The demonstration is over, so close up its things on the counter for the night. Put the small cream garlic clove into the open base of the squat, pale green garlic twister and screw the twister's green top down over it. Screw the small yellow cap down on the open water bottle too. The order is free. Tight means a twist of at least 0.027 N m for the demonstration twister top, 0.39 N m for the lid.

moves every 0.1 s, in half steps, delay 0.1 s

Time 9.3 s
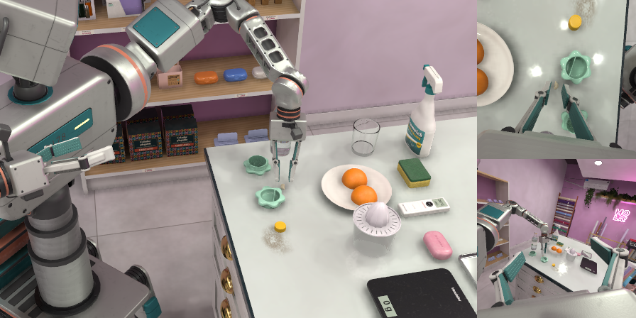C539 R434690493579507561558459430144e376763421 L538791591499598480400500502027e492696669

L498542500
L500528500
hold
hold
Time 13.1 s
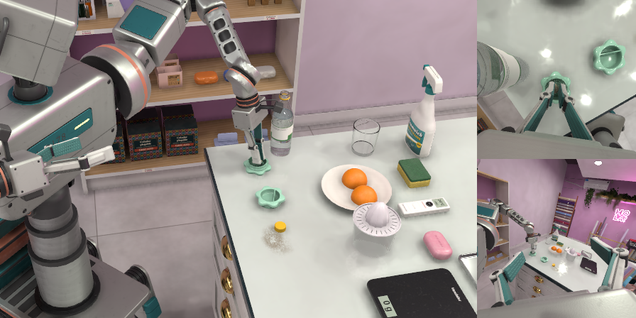C539 R434690493579507561558459430144e376763421 L520793614519597489450500413011e471699692

hold
hold
hold
hold
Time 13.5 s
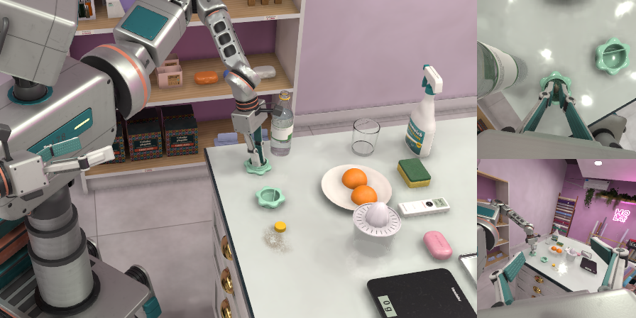C539 R434690493579507561558459430144e376763421 L520794614520597489450500413014e472700692

hold
L500474500
L501446496500498500500
L505424481500490502500
L509424461497478506500
L514448442496466510500e544476455
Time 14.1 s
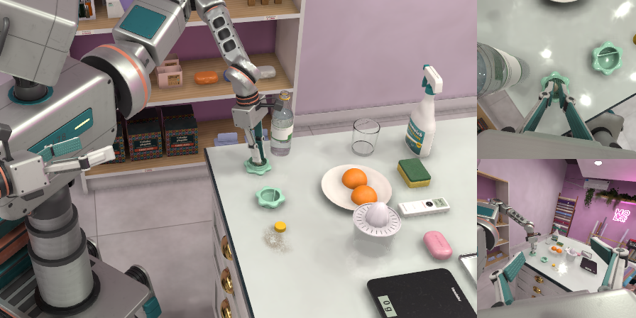C539 R433690493579507561558458430144e376763421 L520786613520597489453500412014e471696691

L516472428496458511500e557456429
L518490418496452513514e563436403
L519498400496444513500e569432380
L525500378495432515528e577440359
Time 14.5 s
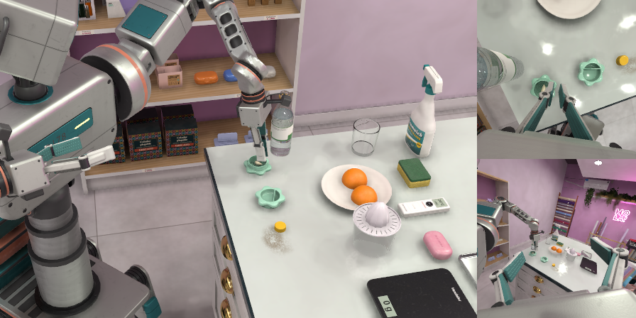C539 R434690493579507561558459430144e376763421 L523781602516598492474496403017e481688677

L529502363495422517500e578454343
L531502353495418517514e575470336
L530502351497416516500e571496344
L530500351497416516500e571526356
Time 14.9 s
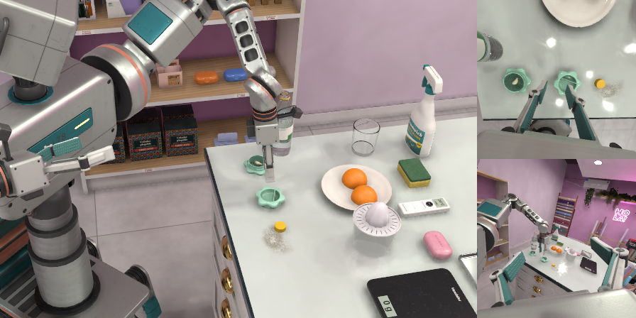C539 R434690493579507561558459430144e376763421 L528781581509600496516495402056e493681651

L529504355500418514500e569550372
L529506363500420512500e556552376
L522512392501436508500e538540397
L514520427501456506500e525532427
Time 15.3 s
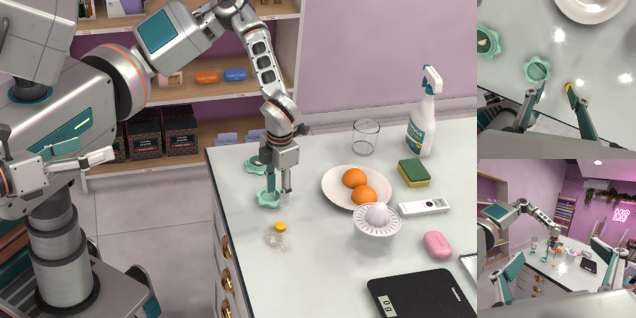C539 R434690493579507561558459430144e376763421 L532782558502600500558499419056e503688630

L508520463500476502500e515522460
L507516485e507512483
hold
L502504498
